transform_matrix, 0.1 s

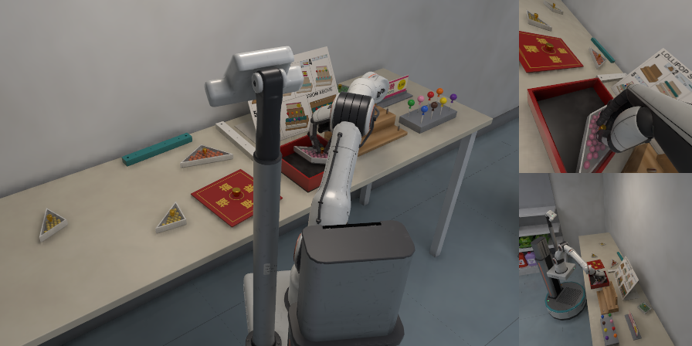R 668 -141 65, -1 3 -100, 50 86 2, 4, tips 21 52 176, 34 79 178, 8 77 177, -15 61 79, -31 59 72. Base. Camera -815 257 1045, 81 -9 -58, -11 -99 1
matrix: -0.864 0.504 -0.009 0.668 0.503 0.864 0.030 -0.141 0.022 0.021 -1.000 0.065; gripper: 0.004; thumb: 0.021 0.052 0.176; index: 0.034 0.079 0.178; middle: 0.008 0.077 0.177; ring: -0.015 0.061 0.079; little: -0.031 0.059 0.072
base: 0.000 0.000 0.000

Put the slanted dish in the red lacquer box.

matrix: -0.864 0.504 -0.007 0.668 0.504 0.863 0.030 -0.142 0.021 0.022 -1.000 0.057; gripper: 0.000; thumb: 0.022 0.062 0.174; index: 0.033 0.073 0.176; middle: 0.008 0.073 0.175
